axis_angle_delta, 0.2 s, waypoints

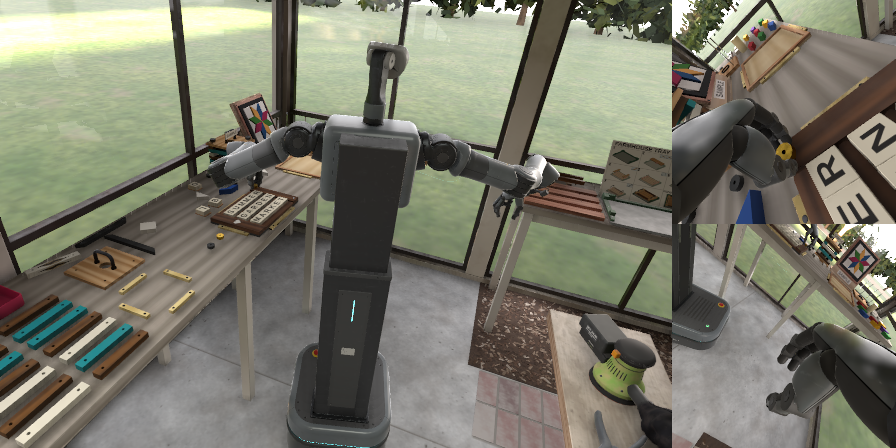R 370 -618 937, -1 -2 -100, 28 96 -2, 44, tips 17 17 124, 26 77 125, 6 77 124, -13 40 67. L 512 478 893, -1 1 -100, -94 34 2, 20, tips 17 -30 123, 25 -67 124, 6 -66 123, -13 -42 57. Base. Camera -1212 64 1744, 86 1 -51, 6 -100 8

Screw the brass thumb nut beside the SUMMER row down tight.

right position: 0.2 0.1 0.0; rotation: -0.05 -0.55 0.83 0.5; gripper: 4.4; thumb: 0.0 0.0 0.0; index: 0.0 0.0 0.0; middle: 0.0 -0.1 0.0; ring: 0.0 0.0 -0.1
left position: 0.1 0.0 -0.1; rotation: -0.02 0.01 -1.00 46.8; gripper: 0.5; thumb: 0.0 -1.2 -0.4; index: 0.0 0.5 -0.1; middle: 0.0 0.4 -0.1; ring: 0.0 0.0 0.0
base: 0.0 0.0 0.0
